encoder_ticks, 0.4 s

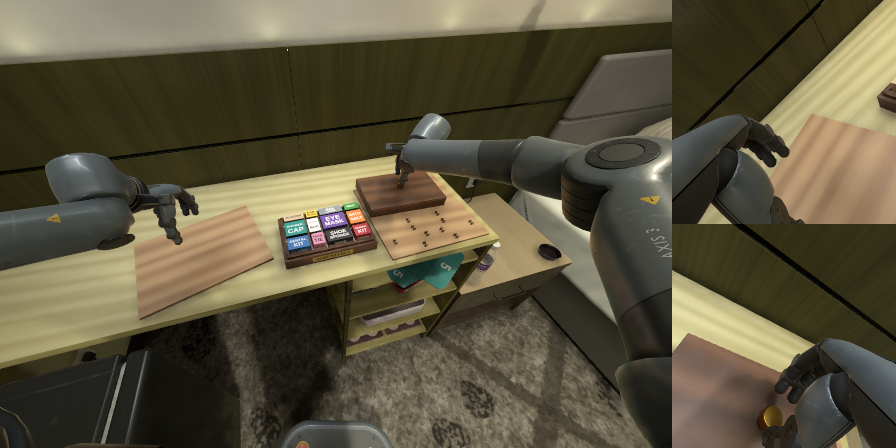R joints 88 43 -105 64 77 -39 57, 788 -198 90, 0 -1 -100, 100 -5 0, 36, tips 16 21 124, 26 73 125, 6 73 124, -13 40 66. L joints 70 111 -87 134 56 -44 66, 515 359 146, -1 0 -100, -99 -12 1, 73, tips 17 -2 123, 28 -91 125, 6 -92 124, -13 -40 67. Torso joints 665. Base. Camera 130 2 560, 69 1 -73, 2 -100 0
3054,2540,859,2776,2921,1600,2693,36,16,21,124,26,73,125,6,73,124,-13,40,66,2845,3306,1059,3570,2689,1544,2795,73,17,-2,123,28,-91,125,6,-92,124,-13,-40,67,665,0,0,2048

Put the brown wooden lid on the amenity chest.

3032,2525,862,2753,2921,1613,2688,36,16,21,124,26,73,125,6,73,124,-13,40,67,2845,3306,1059,3570,2689,1544,2795,74,17,-2,123,27,-91,124,6,-91,124,-13,-40,67,665,0,0,2048
